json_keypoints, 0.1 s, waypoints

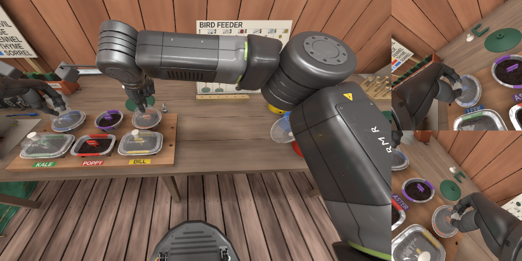R 515 156 109, 0 1 -100, 96 28 0, 9, tips 15 35 124, 24 59 125, 6 60 125, -10 42 56, -22 42 51. L 519 439 100, 2 -3 -100, -99 -12 -2, 9, tips 13 -35 123, 24 -60 125, 6 -60 125, -10 -43 56, -22 -42 51. Base. Camera 172 -3 395, 63 -4 -77, -4 -100 1
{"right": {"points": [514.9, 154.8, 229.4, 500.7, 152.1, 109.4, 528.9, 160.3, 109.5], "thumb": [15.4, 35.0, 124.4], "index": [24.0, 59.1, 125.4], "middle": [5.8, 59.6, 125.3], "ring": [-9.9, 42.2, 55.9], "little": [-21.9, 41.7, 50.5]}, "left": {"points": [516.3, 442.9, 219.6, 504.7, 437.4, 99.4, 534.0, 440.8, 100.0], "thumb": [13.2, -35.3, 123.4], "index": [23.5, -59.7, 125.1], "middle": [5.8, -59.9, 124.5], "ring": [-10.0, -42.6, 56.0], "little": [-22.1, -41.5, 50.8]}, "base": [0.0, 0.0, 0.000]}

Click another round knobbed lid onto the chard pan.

{"right": {"points": [516.9, 156.4, 220.5, 507.1, 155.7, 100.5, 526.7, 159.6, 100.5], "thumb": [17.3, 56.0, 116.6], "index": [21.9, 49.0, 121.9], "middle": [5.4, 49.8, 120.8], "ring": [-10.0, 42.4, 55.8], "little": [-21.6, 41.7, 50.4]}, "left": {"points": [518.3, 443.9, 225.5, 510.0, 439.1, 105.5, 529.8, 441.4, 105.7], "thumb": [17.3, -54.9, 116.5], "index": [21.7, -49.4, 121.3], "middle": [6.1, -51.7, 120.7], "ring": [-10.1, -42.1, 56.6], "little": [-21.6, -41.6, 51.0]}, "base": [0.1, -0.4, 0.000]}
